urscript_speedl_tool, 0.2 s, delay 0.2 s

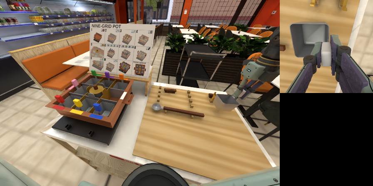R 475 294 334, 1 100 0, 99 -1 -12, 13. Base. Camera 1344, 0 65 76, 100 0 0

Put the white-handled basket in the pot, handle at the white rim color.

speedl(in_tool([-0.024, -0.224, -0.047, -0.01, -0.01, 0.05]), a=5)
rq_move(255)
set_base([0.000, 0.000, 0.00])
